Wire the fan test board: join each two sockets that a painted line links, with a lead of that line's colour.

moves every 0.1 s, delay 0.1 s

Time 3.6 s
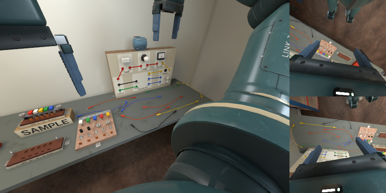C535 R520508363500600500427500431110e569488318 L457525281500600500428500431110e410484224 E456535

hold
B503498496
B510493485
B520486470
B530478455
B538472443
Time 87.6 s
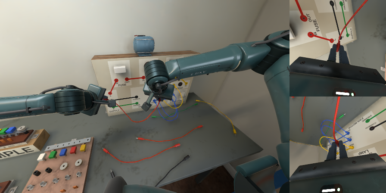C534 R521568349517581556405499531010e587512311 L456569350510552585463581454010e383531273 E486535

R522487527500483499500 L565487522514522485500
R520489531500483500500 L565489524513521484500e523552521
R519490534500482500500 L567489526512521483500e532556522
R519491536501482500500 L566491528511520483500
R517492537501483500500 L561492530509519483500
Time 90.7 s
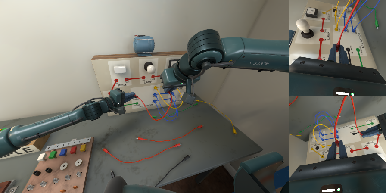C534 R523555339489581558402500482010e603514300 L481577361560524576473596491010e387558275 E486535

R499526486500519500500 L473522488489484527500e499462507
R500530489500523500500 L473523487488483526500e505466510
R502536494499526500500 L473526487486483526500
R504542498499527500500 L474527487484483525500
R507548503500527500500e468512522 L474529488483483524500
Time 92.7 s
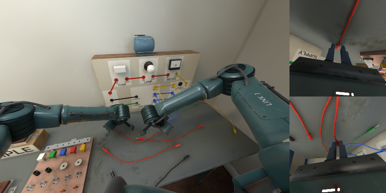C534 R529611337546581537437500578010e571533323 L446620345449581530448500414019e413547294 E486535

hold
L500499500
L500495500
L500490500
R500500500 L500489500
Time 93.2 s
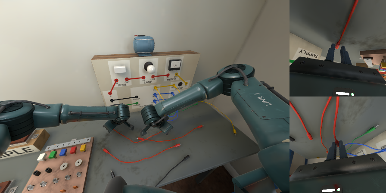C534 R529611337546581537437500578010e571533323 L447618345450581531448500414019e413546294 E486535

L500490500
L500494500
L500497500
hold
hold
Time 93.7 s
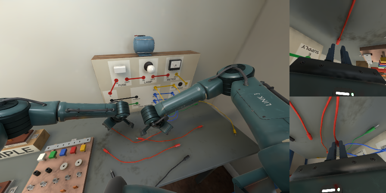C534 R529611337546581537437500578010e571533323 L447615345450581531448500414019e412544294 E486535

hold
L499502501501501501500
L497504502502501502500
L496508503502502504500
L495512504503502506500
L497515503
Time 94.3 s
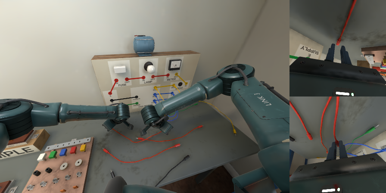C534 R529611337546581537437500578010e571533323 L445618346446577535446500416019e414546294 E486535

L498515501501501502500
L499510500
L500506500500500500481
L500504500
hold
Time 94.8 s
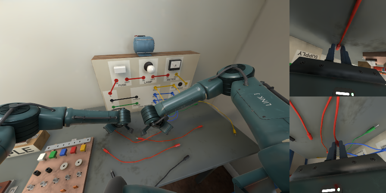C534 R529611337546581537437500578010e571533324 L444622346444575535446499416011e415549295 E486535

hold
hold
L501502501e502498501
L502497501e501494501
L503487501
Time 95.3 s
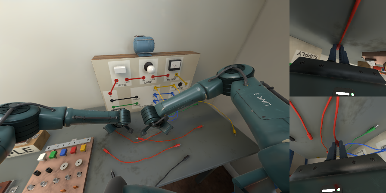C534 R529611337546581537437500578010e571533323 L445622346445575536446500416010e415548294 E486535

L504476500
L504470500
L503473499
L502480500
L502489500
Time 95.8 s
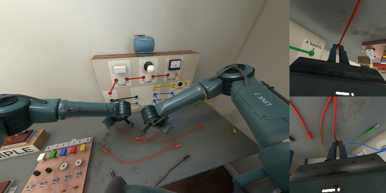C534 R529611337546581537437500578010e571533323 L446609346445576536446500416010e414541294 E486535

R500497499 L501494501501501500500
R500492496 L503495502503502499500
R499479491 L507490504506503496500e496490498
R498465485 L512483506509506493500e491489496
R498449479e501463492 L517475510513509489500e484488493
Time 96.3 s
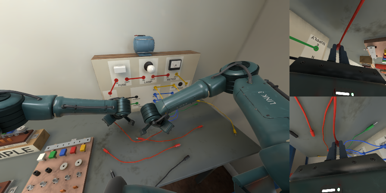C534 R528603333546581537437500578010e572529322 L450604348451575544441510420010e411538293 E486535

R498438476e498445485 L522470513517511485500e481489490
R499434477500499499500e499437477 L527466515519513483500e480491489
R499436481500497499500e503441472 L530464516519514481500e480495489
R501445492500492499500e512458473 L533466515518514480500e482500490
R503453504500487500500e521468471 L535468515517514480500e486505492
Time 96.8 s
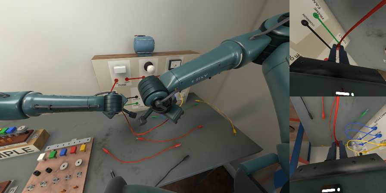C534 R528568324542581541431500572010e574501311 L466585356493563577437557448010e402534288 E486535

R505462514500480500500e530482474 L538470515516514479500e490510494
R506468521500474500500e537497478 L540471515515514478500e493515497
R507475530500471499500 L542473515514514477500e496521499
R508481539500470500500 L544474515513514477500
R509491551500470500500 L547476515512514476500e510541504
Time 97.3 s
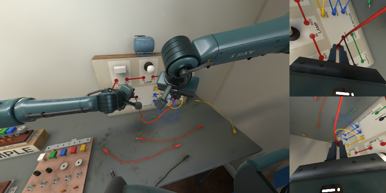C534 R531554340517581556405499531010e594501300 L489570364536536586458589480010e399543287 E486535

R511500561500469500500 L549478515511514476500e516551504
R511507570501470500500 L548481517509514476500e528559504
R511510574501472500500 L545482519508513477500e535554503
R509510567501478500500 L536487520506510481500
R506509555501483500500 L526491518504507485500
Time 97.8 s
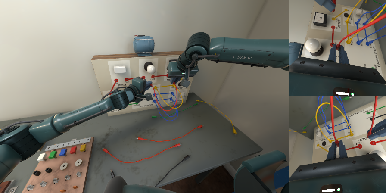C534 R538557375490581558401499484010e605515299 L512560373562505578494600499010e413568289 E486535

R501506536501489500500 L515495514502504491500
R499503521 L507497509501502496500
R498501509500498500500 L502498505
hold
R499500500500500500500
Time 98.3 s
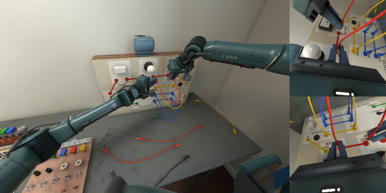C534 R538558383486581557403500476010e603518302 L515559376565500576500600500010e419570290 E486535

hold
hold
hold
R499500500 L499500500
L499500501
R498499502 L498500503500499500500
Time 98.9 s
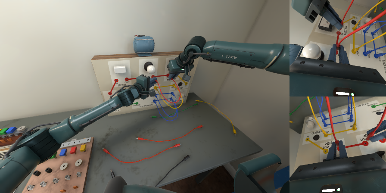C534 R538558383486581557403500476010e602517303 L514559377565500576500600500010e419570290 E486535

R498499504 L497500505
R497499507 L496499509
R497500510 L496499512
R497500511 L497500514
R497500512 L496500515500499500500
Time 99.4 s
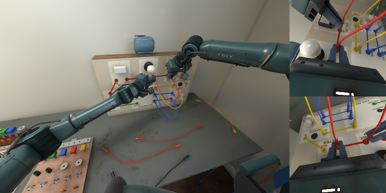C534 R537558387486581557403500477010e599517305 L513559382564500577500600500010e420568292 E486535

R496500513 L495501515
R496501514502500501500 L493501516500498500500
R495501514503499501500 L492502517500497500500
R495501515504499501500 L491502519500496500500
R495502515 L492502517
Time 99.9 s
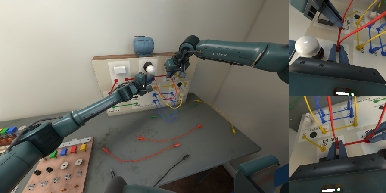C534 R536558390487581556403500477010e597517308 L512559386564500576500600501010e421567294 E486535

R495502515 L492502517
hold
R495502515
hold
L491502518
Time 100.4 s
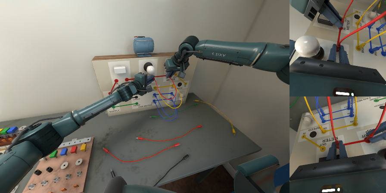C534 R536558391487581557403500477010e596517309 L512559386565500576500600501010e421567294 E486535

hold
L491502519
R495502515 L490502520
R494502516 L489503522500495500500
R494502518504499502500 L488503525
R494502519 L487503526500494500500
R494502519 L487503528
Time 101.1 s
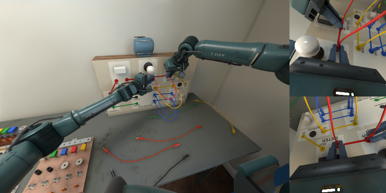C534 R536558392487581557403500477010e596517310 L512559386565500576500600501010e421566295 E486535

hold
R494502520505500502500 L487503528
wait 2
R494502517 L488503525
R495502514504500501500 L490502520499495500500
R497501507502500501500 L494502511499496500500
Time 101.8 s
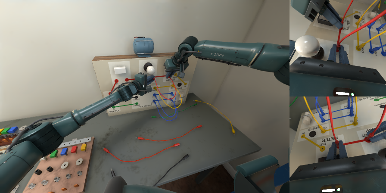C534 R536558391487581557403500477010e596517309 L512559386565500576500600500010e421566294 E486535

R499500501501499501500 L498501503500497499500e500504499
R499500499 L499501500500498499500e500503499
R499500498 L499501499e500502499
R499500498500500500500 L499500499e500502499
hold
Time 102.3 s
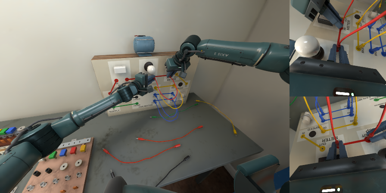C534 R536558389486581557403500477010e598517306 L513559384564499577500600501010e421567292 E486535

hold
R499500498
R500499499500500500500 L500499499500500500500
hold
hold
hold
R500499499 L500499499
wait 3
R500499499500500500510 L500499499500500500510
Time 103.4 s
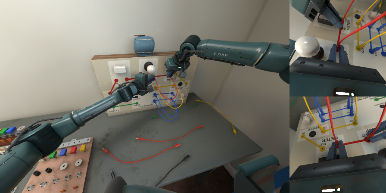C534 R536558390486581557403500477010e598517306 L512559384564500577500600500010e421567292 E486535

R500500499500500500509 L500500499500500500509
L500500500
hold
hold
R501500498 L500500497
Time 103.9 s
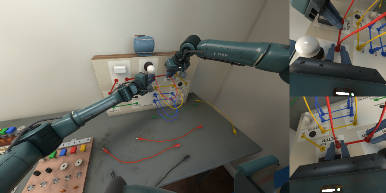C534 R536558389486581557403500477019e598517306 L513559384564500577500600500019e421567292 E486535

R501499494 L501501494
R503496487 L499501487e495512494
R505492479 L497501478
R506488477 L493501474
R505484479 L489500475
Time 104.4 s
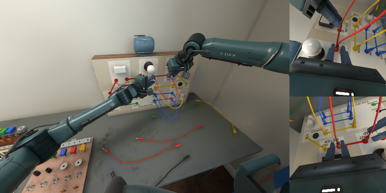C534 R538554381486581557403500477019e603517302 L511559374564499577500600500019e417572289 E486535

R501486484 L487500481499499502500
R496490488 L487500486499498504500
R488494488 L483500487498497507500
R480496483 L477500482495495511500e473477496
R473496477 L471499476493493514500e469468495
